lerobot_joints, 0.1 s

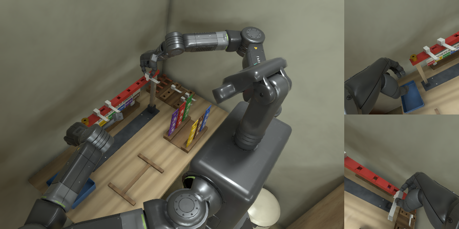R joints 104 59 -101 109 68 -65 57, 511 -259 353, -1 2 -100, 100 0 -1, 8, tips 15 31 124, 15 62 126, 7 45 63, -10 42 56, -22 41 51. L joints 83 54 -86 127 44 -71 83, 460 146 322, 14 -17 -98, -99 -1 -14, 31, tips 15 -23 125, 24 -70 125, 6 -70 125, -10 -40 66, -22 -39 59. Torso joints 374. Base. Camera -45 472 1127, 32 -59 -74, -80 -59 11
{"right_j1.pos": 103.8, "right_j2.pos": 58.8, "right_j3.pos": -101.1, "right_j4.pos": 108.7, "right_j5.pos": 67.6, "right_j6.pos": -64.8, "right_j7.pos": 56.8, "right_grip.pos": 8, "right_thumb_x.pos": 15.2, "right_thumb_y.pos": 30.6, "right_thumb_z.pos": 124.0, "right_index_x.pos": 15.3, "right_index_y.pos": 61.7, "right_index_z.pos": 125.5, "right_middle_x.pos": 6.9, "right_middle_y.pos": 45.0, "right_middle_z.pos": 62.8, "right_ring_x.pos": -10.0, "right_ring_y.pos": 42.2, "right_ring_z.pos": 56.2, "right_little_x.pos": -21.7, "right_little_y.pos": 41.4, "right_little_z.pos": 51.2, "left_j1.pos": 83.4, "left_j2.pos": 54.0, "left_j3.pos": -86.1, "left_j4.pos": 126.7, "left_j5.pos": 43.7, "left_j6.pos": -71.0, "left_j7.pos": 82.6, "left_grip.pos": 32, "left_thumb_x.pos": 14.9, "left_thumb_y.pos": -23.5, "left_thumb_z.pos": 124.7, "left_index_x.pos": 23.6, "left_index_y.pos": -69.6, "left_index_z.pos": 125.4, "left_middle_x.pos": 5.8, "left_middle_y.pos": -69.5, "left_middle_z.pos": 125.2, "left_ring_x.pos": -9.8, "left_ring_y.pos": -39.9, "left_ring_z.pos": 65.8, "left_little_x.pos": -21.5, "left_little_y.pos": -38.9, "left_little_z.pos": 59.4, "t1.pos": 373.8, "forward.pos": 0.0, "left.pos": 0.0, "turn_left.pos": 0.0}

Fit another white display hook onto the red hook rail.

{"right_j1.pos": 103.3, "right_j2.pos": 50.1, "right_j3.pos": -100.8, "right_j4.pos": 106.7, "right_j5.pos": 66.3, "right_j6.pos": -66.3, "right_j7.pos": 63.4, "right_grip.pos": 0, "right_thumb_x.pos": 17.0, "right_thumb_y.pos": 50.2, "right_thumb_z.pos": 117.4, "right_index_x.pos": 18.4, "right_index_y.pos": 42.0, "right_index_z.pos": 118.4, "right_middle_x.pos": 6.8, "right_middle_y.pos": 45.0, "right_middle_z.pos": 62.8, "right_ring_x.pos": -10.5, "right_ring_y.pos": 41.8, "right_ring_z.pos": 56.7, "right_little_x.pos": -21.3, "right_little_y.pos": 41.4, "right_little_z.pos": 51.2, "left_j1.pos": 83.3, "left_j2.pos": 54.1, "left_j3.pos": -86.2, "left_j4.pos": 126.7, "left_j5.pos": 43.6, "left_j6.pos": -70.9, "left_j7.pos": 82.6, "left_grip.pos": 32, "left_thumb_x.pos": 15.0, "left_thumb_y.pos": -23.5, "left_thumb_z.pos": 124.7, "left_index_x.pos": 23.6, "left_index_y.pos": -69.7, "left_index_z.pos": 125.4, "left_middle_x.pos": 5.8, "left_middle_y.pos": -69.6, "left_middle_z.pos": 125.1, "left_ring_x.pos": -9.9, "left_ring_y.pos": -40.4, "left_ring_z.pos": 65.9, "left_little_x.pos": -21.3, "left_little_y.pos": -38.9, "left_little_z.pos": 59.5, "t1.pos": 374.6, "forward.pos": 0.1, "left.pos": 0.0, "turn_left.pos": 0.0}
